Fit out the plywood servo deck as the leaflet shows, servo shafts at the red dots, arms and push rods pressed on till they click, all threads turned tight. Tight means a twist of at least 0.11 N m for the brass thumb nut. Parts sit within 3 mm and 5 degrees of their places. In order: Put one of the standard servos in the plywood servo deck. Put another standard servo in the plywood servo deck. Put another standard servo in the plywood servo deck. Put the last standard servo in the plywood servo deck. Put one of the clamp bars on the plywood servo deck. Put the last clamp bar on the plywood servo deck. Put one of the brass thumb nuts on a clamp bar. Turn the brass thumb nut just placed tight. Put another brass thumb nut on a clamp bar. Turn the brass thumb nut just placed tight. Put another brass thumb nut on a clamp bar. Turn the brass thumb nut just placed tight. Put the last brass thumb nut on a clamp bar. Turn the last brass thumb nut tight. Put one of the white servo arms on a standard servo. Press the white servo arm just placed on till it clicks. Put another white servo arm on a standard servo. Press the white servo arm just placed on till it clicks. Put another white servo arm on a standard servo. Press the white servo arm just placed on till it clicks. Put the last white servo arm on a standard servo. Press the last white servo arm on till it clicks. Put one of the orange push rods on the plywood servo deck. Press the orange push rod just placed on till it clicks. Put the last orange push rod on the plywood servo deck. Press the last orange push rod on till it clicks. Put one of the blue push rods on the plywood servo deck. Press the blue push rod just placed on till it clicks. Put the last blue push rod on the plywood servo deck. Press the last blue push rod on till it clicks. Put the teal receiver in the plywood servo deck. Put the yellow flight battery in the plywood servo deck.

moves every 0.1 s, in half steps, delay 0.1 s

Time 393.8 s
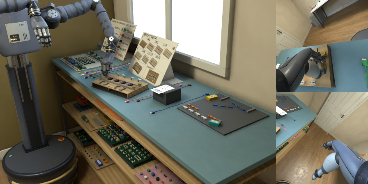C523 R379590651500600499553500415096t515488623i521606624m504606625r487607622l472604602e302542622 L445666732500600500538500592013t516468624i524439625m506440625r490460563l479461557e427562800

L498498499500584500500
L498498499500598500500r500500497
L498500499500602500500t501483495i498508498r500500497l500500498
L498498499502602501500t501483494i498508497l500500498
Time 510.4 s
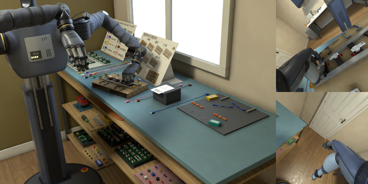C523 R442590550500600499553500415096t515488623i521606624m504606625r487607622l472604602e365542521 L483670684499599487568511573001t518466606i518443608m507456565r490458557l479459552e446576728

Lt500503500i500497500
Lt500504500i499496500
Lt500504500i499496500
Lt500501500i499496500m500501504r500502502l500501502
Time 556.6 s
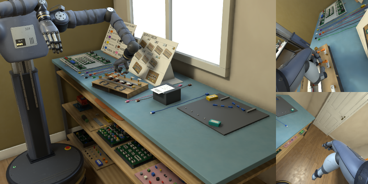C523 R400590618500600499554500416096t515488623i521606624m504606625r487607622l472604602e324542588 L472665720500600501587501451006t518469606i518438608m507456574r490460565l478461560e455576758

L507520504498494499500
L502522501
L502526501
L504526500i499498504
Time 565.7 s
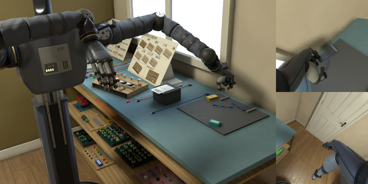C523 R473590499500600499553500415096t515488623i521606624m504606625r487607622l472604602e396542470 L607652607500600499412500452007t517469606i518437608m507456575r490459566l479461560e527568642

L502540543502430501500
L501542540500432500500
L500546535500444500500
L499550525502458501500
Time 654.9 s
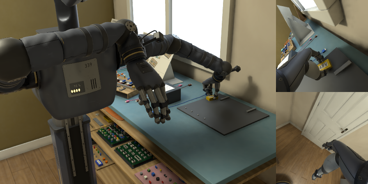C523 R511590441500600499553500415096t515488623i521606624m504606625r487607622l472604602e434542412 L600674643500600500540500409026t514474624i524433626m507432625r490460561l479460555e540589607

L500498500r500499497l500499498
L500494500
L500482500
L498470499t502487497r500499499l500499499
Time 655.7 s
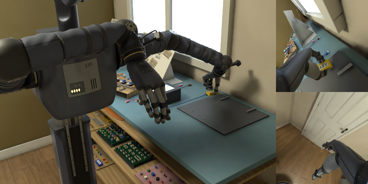C523 R511590441500600499553500415096t515488623i521606624m504606625r487607622l472604602e434542412 L600665643500600500541500409026t515474624i524433626m507432625r490458557l478459551e537584609

L495454443500512500500
L491470418500518500500
L489484395500522500500
L489494379499526502500
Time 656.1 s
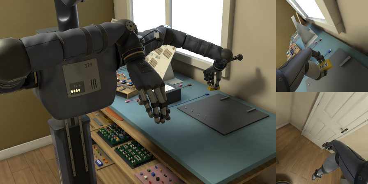C523 R511590441500600499553500415096t515488623i521606624m504606625r487607622l472604602e434542412 L599655631500600501532500405026t515474624i524433626m507432625r490458556l478458551e531578613

L488500373499528502500
L487500371499528502500e510502495
L487500371497528501500
L487500371498528499500
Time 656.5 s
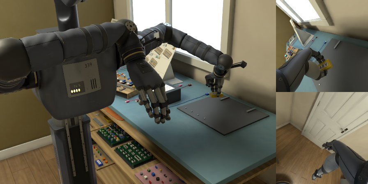C523 R511590441500600499553500415096t515488623i521606624m504606625r487607622l472604602e434542412 L596654605500600501512501401026t515474624i524433626m507432625r490458556l478458551e532577612

L486500372499528502500
L487498371499528502500e553504467
L489498372499528502500e557510460
L488498373500528500500
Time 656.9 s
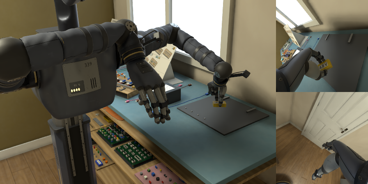C523 R511590441500600499553500415096t515488623i521606624m504606625r487607622l472604602e434542412 L593654577500600500491500400026t515474624i524433626m507432625r490458556l478458551e541577607

L488498373498528499500
L486500372497528501500
L486498372499528502500
L486498372500528500500
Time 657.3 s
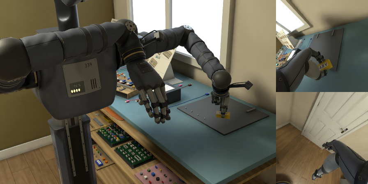C523 R511590441500600499553500415096t515488623i521606624m504606625r487607622l472604602e434542412 L591654553501600500473500404026t515474624i524433626m507432625r490458556l478458551e556577594

L488498373500526500500
L488498373499528502500
L486496372499528502500
L487496375498528499500e541492389
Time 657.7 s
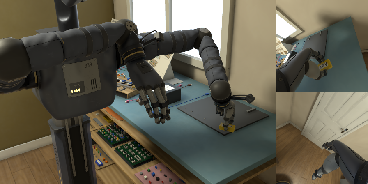C523 R511590441500600499553500415096t515488623i521606624m504606625r487607622l472604602e434542412 L588654522500600501452500412026t515474624i524433626m507432625r490458556l478458551e570576573

L489498388498524499500e529490398
L490498405498520499500e519490415
L492498432499516502500e511496439
L495498457499510502500
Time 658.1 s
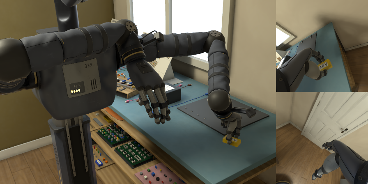C523 R511590441500600499553500415096t515488623i521606624m504606625r487607622l472604602e434542412 L585653498500600500437500422026t515474624i524433626m507432625r490458556l478458551e576575551

L498498480
L499498495498502499500
hold
Lt503487497m499505499r499499500
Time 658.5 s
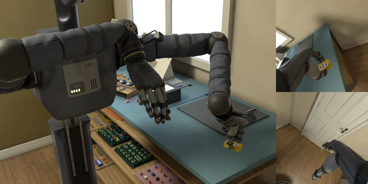C523 R511590441500600499553500415096t515488623i521606624m504606625r487607622l472604602e434542412 L585653492500600500433500426026t515474624i524433626m507432625r490458556l478458551e577575546

hold
B497500500
B493500500
B487500500
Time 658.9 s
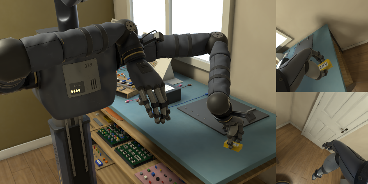C523 R511590441500600500553500415096t515488623i521606624m504606625r487607622l472604602e434542412 L585653492500600500433500426026t516474625i524433626m506433625r489457556l478458551e577575547

L498498503500500500500 B482500500
B476500500
B471500500
B466500499
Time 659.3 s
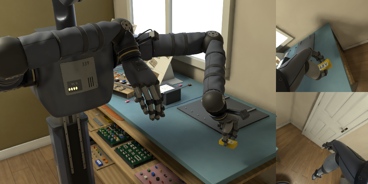C523 R507590448500600500553500415096t515488623i521606624m504606625r487607622l472604602e430542418 L581653499500600500433500426026t516474625i524433626m506433625r489457556l478458551e573575553

B461500499
Lt501487497m500504498 B457500499
B452500500
B448500499
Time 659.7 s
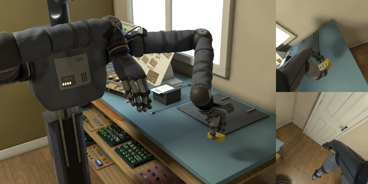C523 R498590461500600500553500415096t515488623i521606624m504606625r487607622l472604602e421542432 L572654512500600500433500426026t516474625i524433626m506433625r489457556l478458551e564575566

B444500499
B441500499
B438500499
B435500499
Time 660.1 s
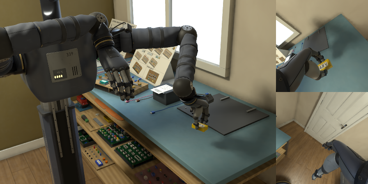C523 R487590478500600500553500415096t515488623i521606624m504606625r487607622l472604602e409542452 L561653529500600500433500426026t515474624i524433626m506433625r489457556l478458551e552575586

B432500499
B429500499
B428500499
B426500499
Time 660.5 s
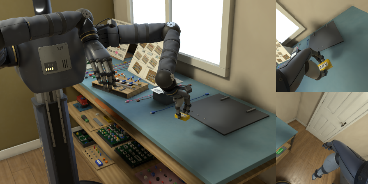C523 R470590506500600500553500415096t515488623i521606624m504606625r487607622l472604602e393542477 L544653556500600500433500426026t515474624i524433626m506433625r489457556l478458551e537575610

L500498500 B425500499
B425500499
Lt500488497 B425500499
B424500499
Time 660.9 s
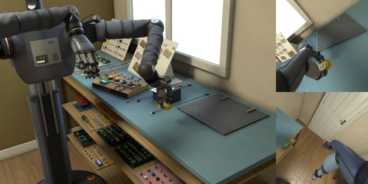C523 R453590533500600499553500415096t515488623i521606624m504606625r487607622l472604602e376542504 L527653583500600500432500426026t515474624i524433626m506433625r489457556l478458551e520575637

B425500499
B426500499
B427500499
B429500499
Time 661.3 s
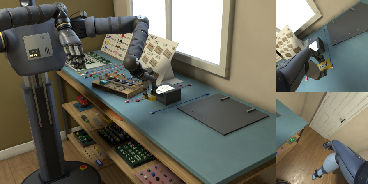C523 R436590560500600499552500415096t515488623i521606624m504606625r487607622l472604602e359542532 L510653611500600500432500426026t514474624i524433626m506432625r489457556l478458551e503575664

B431500499
B433500499
B436500499
B440500499
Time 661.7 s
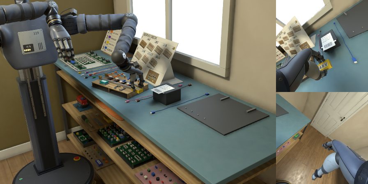C523 R420590586500600499552500415096t515488623i521606624m504606625r487607622l472604602e343542557 L495653636500600500432500427026t514474624i524433626m506432625r489457556l478458551e488575690

B443500500
B446500500
Lt502487497 B450500499
B455500499
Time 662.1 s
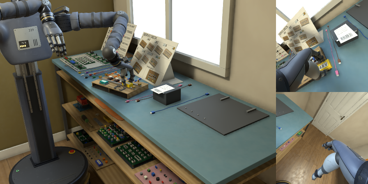C523 R407590607500600499552500415096t515488623i521606624m504606625r487607622l472604602e330542578 L482653657500600500432500427026t514474624i524433626m506432625r489457556l478458551e475575711

B460500499
B464500500
B469500500
B474500500
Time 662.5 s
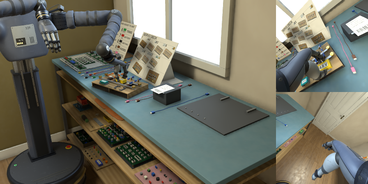C523 R397590622500600499552500414096t515488623i521606624m504606625r487607622l472604602e320542594 L472653672500600500432500427026t514474624i524433626m506432625r489457556l478458551e466575726

B479500500
B484500500
B490500500
hold
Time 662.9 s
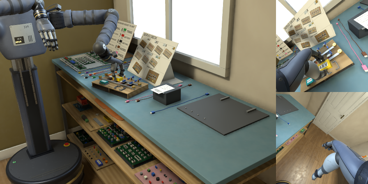C523 R392590630500600499552499414096t515488623i521606624m504606625r487607622l472604602e316542602 L467653680500600500432500427026t514474624i524433626m506432625r489457556l478458551e461575734

hold
hold
hold
hold
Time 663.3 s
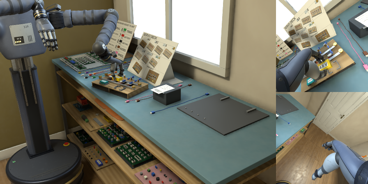C523 R392590631500600499552500414096t515488623i521606624m504606625r487607622l472604602e315542603 L467653681500600500432500427026t514474624i524433626m506432625r489457556l478458551e460575735

L503500499
L506504494500498500500
L509510489
L510518492500498500500
